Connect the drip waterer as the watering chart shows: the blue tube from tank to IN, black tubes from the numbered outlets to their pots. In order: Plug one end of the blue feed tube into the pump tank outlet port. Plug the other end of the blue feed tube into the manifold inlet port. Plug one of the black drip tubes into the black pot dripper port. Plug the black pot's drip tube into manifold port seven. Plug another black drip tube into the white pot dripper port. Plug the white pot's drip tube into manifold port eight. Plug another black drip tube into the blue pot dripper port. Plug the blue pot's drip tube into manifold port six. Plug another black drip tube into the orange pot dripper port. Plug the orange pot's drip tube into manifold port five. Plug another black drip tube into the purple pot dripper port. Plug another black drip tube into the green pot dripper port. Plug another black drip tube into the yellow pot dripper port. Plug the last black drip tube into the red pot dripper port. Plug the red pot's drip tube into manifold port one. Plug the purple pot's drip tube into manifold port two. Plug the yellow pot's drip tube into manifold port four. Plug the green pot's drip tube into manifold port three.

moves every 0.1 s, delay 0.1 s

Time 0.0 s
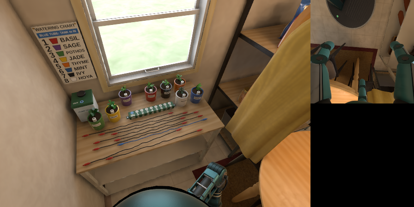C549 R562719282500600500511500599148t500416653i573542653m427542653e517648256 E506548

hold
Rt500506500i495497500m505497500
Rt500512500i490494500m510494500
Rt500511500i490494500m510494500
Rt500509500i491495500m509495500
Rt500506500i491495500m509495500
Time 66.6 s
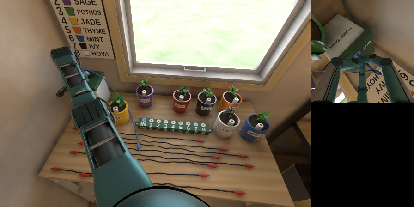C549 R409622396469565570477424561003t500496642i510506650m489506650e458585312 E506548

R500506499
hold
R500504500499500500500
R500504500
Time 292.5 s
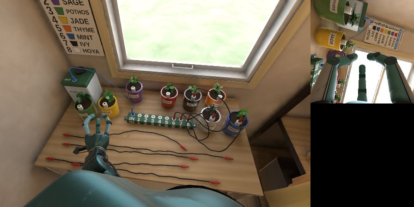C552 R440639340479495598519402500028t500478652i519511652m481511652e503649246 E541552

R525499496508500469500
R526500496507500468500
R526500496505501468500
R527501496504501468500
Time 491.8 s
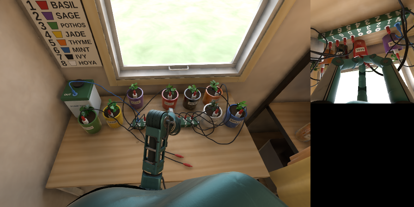C552 R515657354498566575430446546003t500495645i511506650m491505650e496646264 E460552

R470524521498512528500
R473529521493513524500
R477531519491512520500
R483531515491509514500
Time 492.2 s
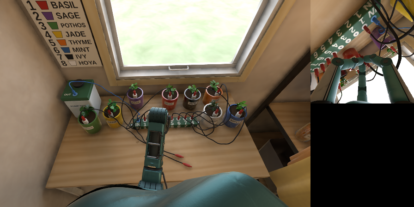C552 R502666362486563576465425556003t500495645i511506650m491505650e497644269 E460552

R489529511493506508500
R495523506496503504500
R499517501499501501500
R501509499
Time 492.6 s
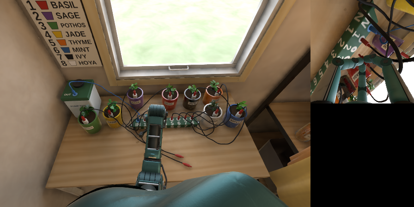C552 R497678367484568571482427566003t500495645i511506650m491505650e497642274 E460552

hold
hold
hold
hold
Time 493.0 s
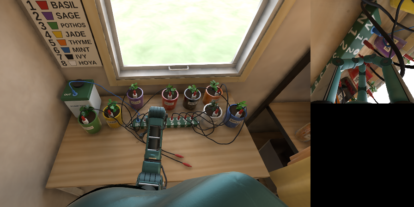C552 R497681367484568571482427566003t500495645i511506650m491505650e497643273 E460552

hold
hold
hold
hold
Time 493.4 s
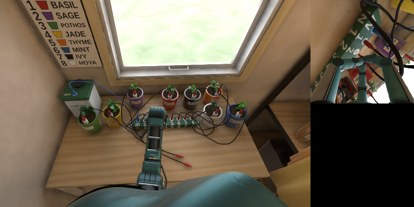C552 R497681367484568571482427566003t500495645i511506650m491505650e497643273 E460552

hold
R500503499502500500500
R500506499503500500500
R500509499
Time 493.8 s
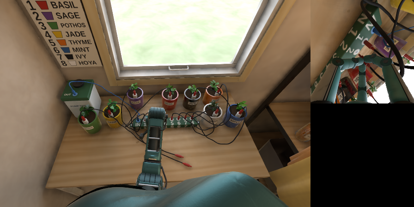C552 R497681367484567572482426565003t500495645i511506650m491505650e497643272 E460552

R500509500
R500509500
R500508500
hold
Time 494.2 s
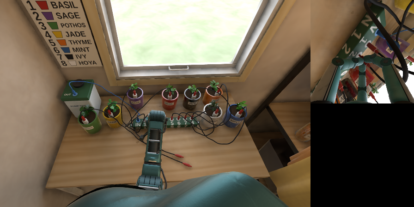C552 R497685367484566573482425563003t500495645i511506650m490505650e496643271 E460552

R499505499
hold
hold
R500507499
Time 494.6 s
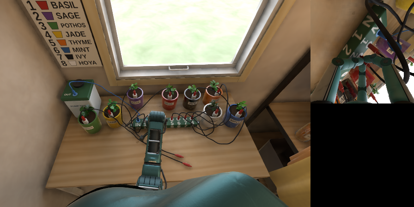C552 R497685367484566574482425563003t500495645i511506650m490506650e496644271 E460552

R499511499
R499514498
R499515498
hold
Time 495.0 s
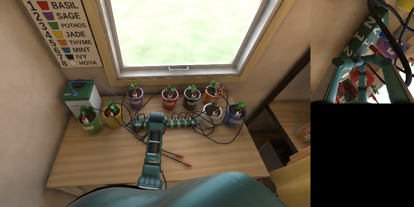C552 R497687368484565574482424562003t500495645i511506650m490506650e496644271 E460552

Rt500501500
Rt500502499
Rt500504498
Ri471484477m529483476
R500509498t500501500i489494494m511494494
R500507499t500498500i500500501m500500501
R499505499t500497501i501500500m499500500
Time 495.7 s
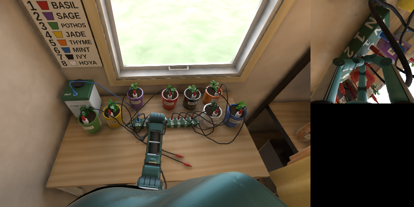C552 R497687368484565574482424563002t500496645i511506650m490506650e496644271 E460552

R499502500t500496501i501501500m499501500
Rt500495501i502501499m498501499
R499501500t500494502i503502500m498501500
R500500496t500493502m498501500
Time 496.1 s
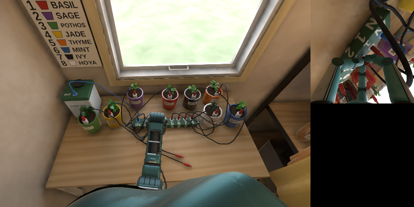C552 R497687367484566573482425564005t500496643i513507650m488507650e496644270 E460552

R501497492t500493503m498501500
R503494487t500494503
R504489483t500496502
R505483480t500497503i501501501m497502501
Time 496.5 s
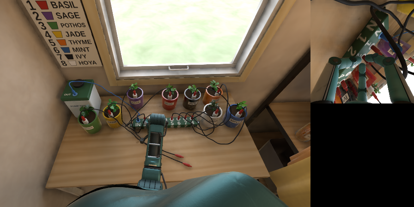C552 R498685363484566573482425564014t500488647i515509650m486508650e496645268 E460552

R505479478t500495504i503502502m496502502
R505477477t500493504m496502502
R505478479t500494503i503502501m497502501
R503486486t500495502
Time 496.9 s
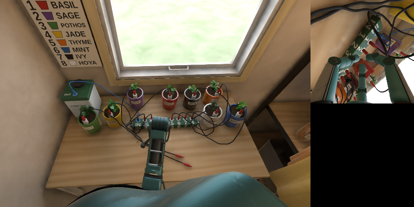C552 R500677353484566573482425564023t500482651i517510652m483510652e497646262 E460552

hold
hold
hold
hold
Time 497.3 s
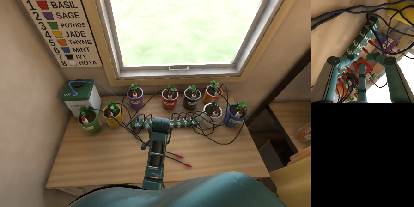C552 R500674351484566573482425564027t500478652i519511652m481511652e497647259 E460552

R500499500
R500495500e500495500
R500487500e500487499
R500479500e500480500
R500475500e500478501
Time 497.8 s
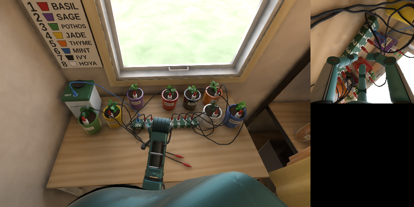C552 R500674351484566573482425564027t500478652i519511652m481511652e497647260 E460552

R500474500e500478501
R500477500e500478500
R500483500t500499500e500479498
R500491500e500485497
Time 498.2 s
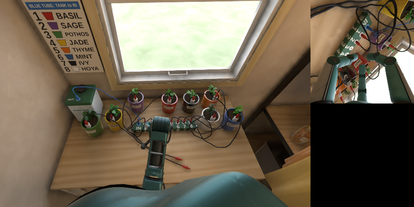C552 R500673351484566573482425564027t500478652i519511652m481511652e497647260 E460552

hold
hold
hold
hold
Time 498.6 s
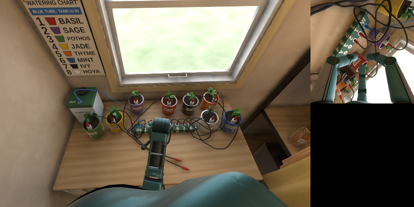C552 R500675351484566573482425564028t500478652i519511652m481511652e497647259 E460552

R500493501502499499500
R501486502503498497500
R504478502507495492500
R507472503510493487500
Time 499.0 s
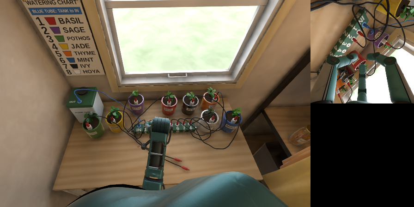C552 R501672351484565574480424562028t500477652i519511652m481511652e496647260 E460552

R510468500511491480500
R513467497510490474500
R517473492505491471500
R519480487500493470500
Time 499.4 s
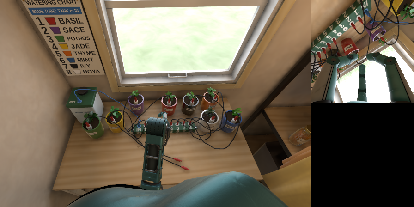C552 R505659352491557581452426547028t500477652i519511652m481511652e495647257 E460552

R520489482495495470500
R520496479491497470500
R520503476487498471500
R519508474483499472500
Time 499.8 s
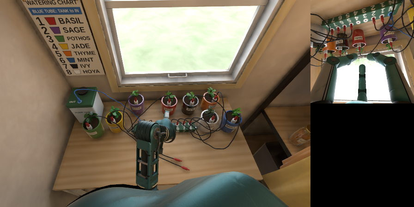C552 R514654344509562578422456545028t500477652i519511652m481511652e494648254 E460552

R518513473480499475500
R517517472478500476500
R516522472476500478500
R514526473474501479500
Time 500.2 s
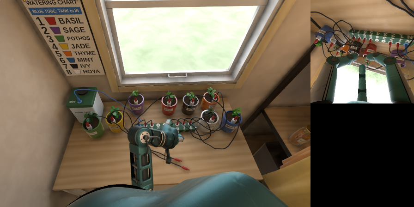C552 R522659333534573559413501549028t500477652i519511652m481511652e493649250 E460552

R513529475473501481500
R511531477472501482500
R509535479472501484500
R507538482473502486500
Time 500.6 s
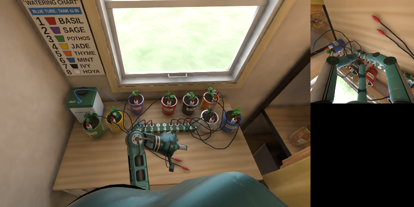C552 R528671321556578529419543540028t500477652i519511652m481511652e492649248 E460552

R505541485475504490500
R502541489478506494500
R499538493482508498500
R497534496487508501500
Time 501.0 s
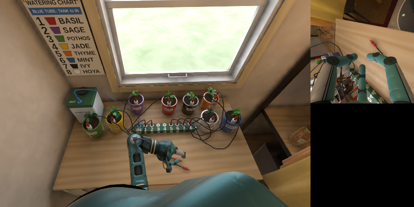C552 R531687314569573497430567524028t500477652i519511652m481511652e491648255 E460552

R498528498492508502500
R499523498495507502500
R500517497498504502500
R502513497
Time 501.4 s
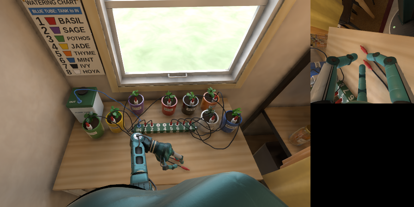C552 R530699312567572479432570522028t500477652i519511652m481511652e489645267 E460552

R502507498
hold
R500500500
hold
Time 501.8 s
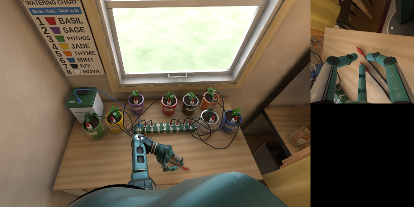C552 R531703311566572479431569522028t500477652i519511652m481511652e489644269 E460552

hold
hold
R507504498500501500500
R514508496500503500500
R518510495500503499500
